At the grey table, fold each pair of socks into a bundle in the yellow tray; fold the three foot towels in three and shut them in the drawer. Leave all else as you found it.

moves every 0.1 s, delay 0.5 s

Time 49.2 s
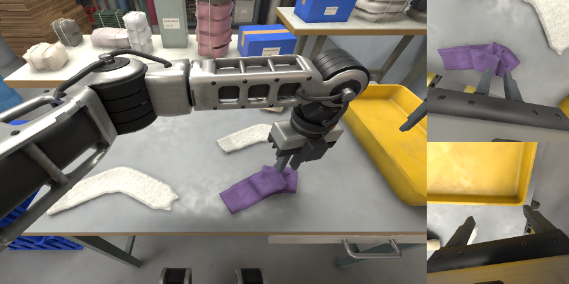C548 R609572310500600500526500404099e629528242 L541588309500600500598500521025e469537304 E500549

R477503497500486500495 L468492498500497500503
R475503497500484500500 L465491497500497500500
R474502498500484500494 L465491497500497500503
R475502498499484501500 L465491497500497500500
R475503497499484501495 L465492497499497501503
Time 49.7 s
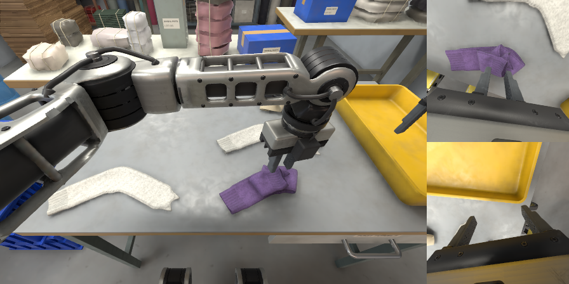C548 R605572310500600500535500406092e629528243 L535587308500600500597500523028e465536306 E500549

R474503497500484500500e497494510 L465493497499497501500
R474503497500484500495 L465494497500497500503
R474503497500484500500 L464495497500497500500e464504495
R473504496500484501495 L464497497500497501500e464505493
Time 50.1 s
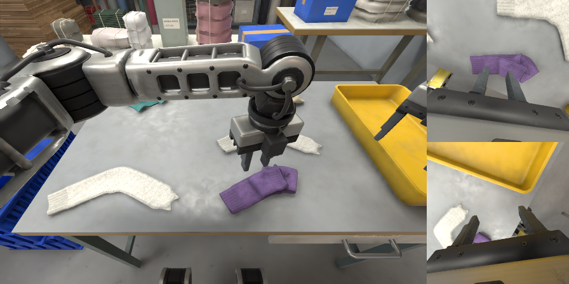C548 R592573309500600500559500419081e629527247 L518582307500600501596500528034e446535309 E500549

R472503497500484501500 L464499497500497501500e466501492
R471504496500484500496e494498519 L463500497
R471504496500484500500 L462501497499498500500
R470503495500484500496 L462501496
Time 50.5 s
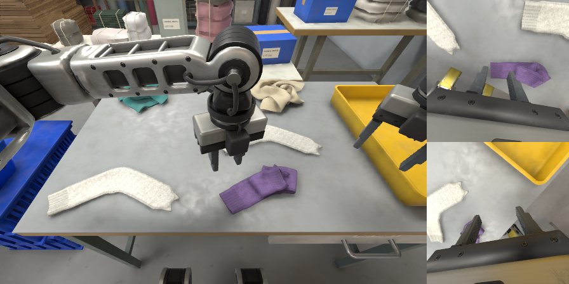C548 R581575307501600500577499436071e627526253 L502580306500600500595500532040e431535307 E500549

R469505494500484500500 L461503496500499500500
R469504495500484501495 L461502496500498501500
R469504494500484501500 L461503495
R469505494500485500496 L461503495500499500500
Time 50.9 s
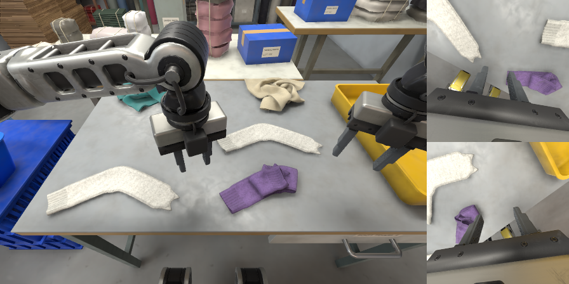C548 R568577306500600500590500457062e625524261 L486579304500600500593500536040e414535303 E500549

R468506494500485500500e482495527 L461504496500498500500
R467506494500484500496e479495528 L460504496
R468506494500484500500e478496527 L460504496
R468507494500484501495 L460505496500498501500
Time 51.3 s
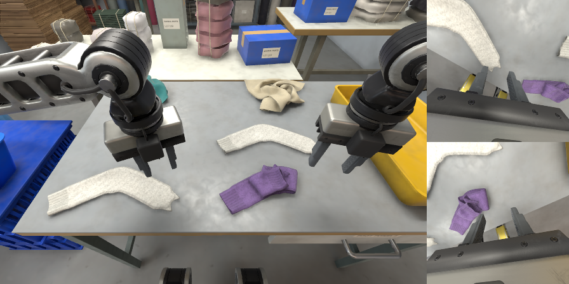C548 R554579303500600500598500480053e619523272 L469581302500600500593500538040e398536293 E500549

R469508494500484501500 L460505496
R469509494500484500496 L459506496499499500500
R469512494500486500500 L458509496499499500500
R469516494500488500496 L458512496500498500500
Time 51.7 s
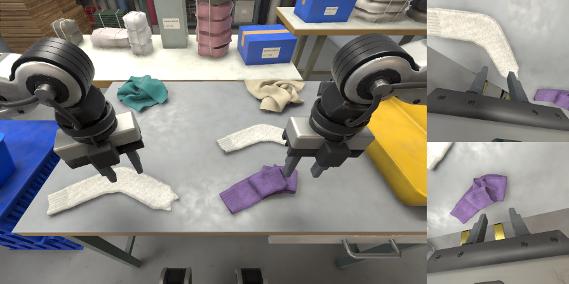C548 R540581300501600500600499504045e610521284 L451582301500600500592500540040e383535277 E500549

R469520494500488501500 L458515496
R471521494500489501500 L460516496
R477517496500491500500 L468514497500499501500
R484512497500494500500 L477510498
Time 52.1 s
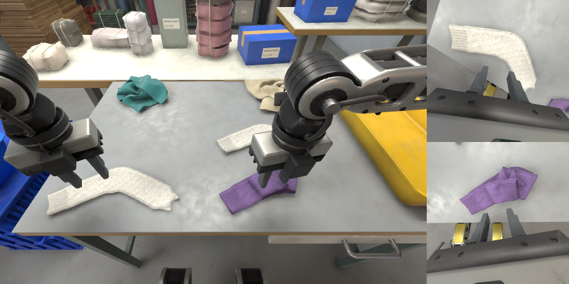C548 R526586298500600500596500527036e598523295 L433585299500600500591500542040e374534258 E500549

R492506498 L488505499
R498502499500499501500 L496501500
hold
R500500500500500500500
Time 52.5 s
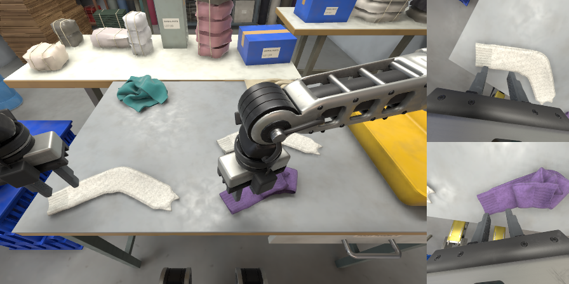C548 R514594295500600500590500543032e585528303 L416592297500600500590500543040e370531242 E500549

hold
R500501500
R500507501
R499513502
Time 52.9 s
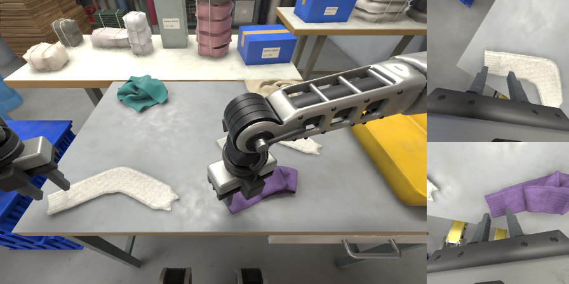C548 R512596295500600500589501545032e583529304 L413593297499600500590500544040e370530240 E500549

R499515502
R499515502
R499509501
R500503500
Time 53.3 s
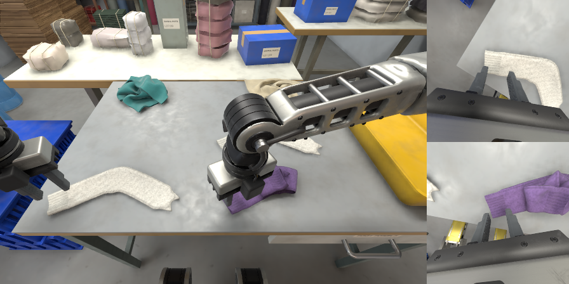C548 R512597295500600500589500545032e582530304 L413593297499600500590501544040e370530240 E500549

hold
hold
R500500500500500500497
R500501500
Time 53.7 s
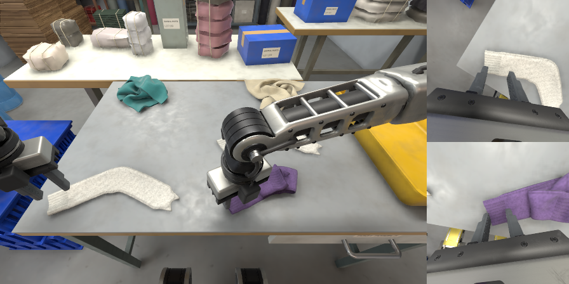C548 R511602296500600500589500545032e582532304 L413593297499600500590501544040e370530240 E500549

R500502500
R500503500
R500503500
R500503500
R500503500500500499490
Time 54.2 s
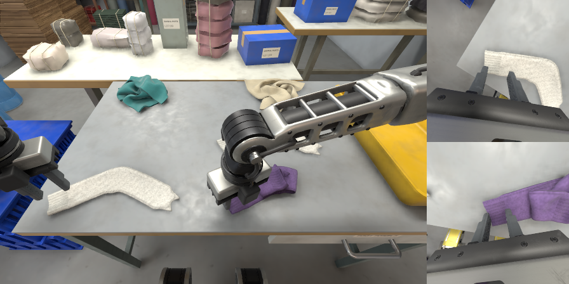C548 R511603296500600500589500545029e582533304 L413593297499600500590501544040e370530240 E500549

R502503501500500499490
R504503502500500500493
R505502502
R505502502500500500495
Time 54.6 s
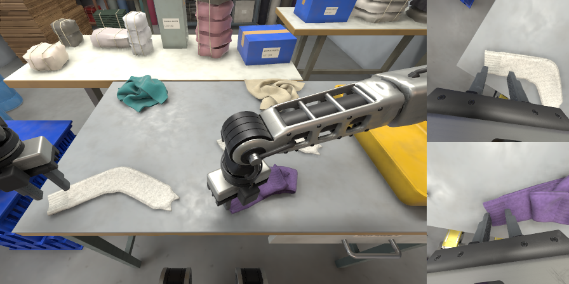C548 R511604296500600500589500545029e581533304 L413593297499600500590501544040e370530240 E500549

R505503502
R504503502
R504502502
hold
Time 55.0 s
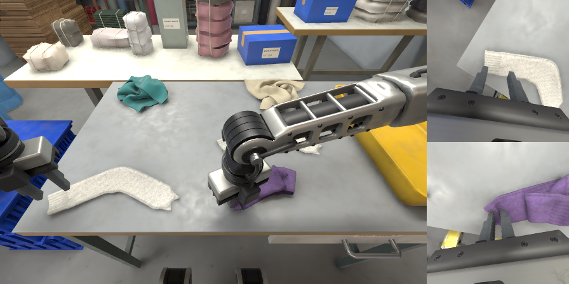C548 R512604296500600500589500545012e582533304 L413593297499600500590501544040e370530240 E500549

R502503501500500499495
hold
R501503500
hold
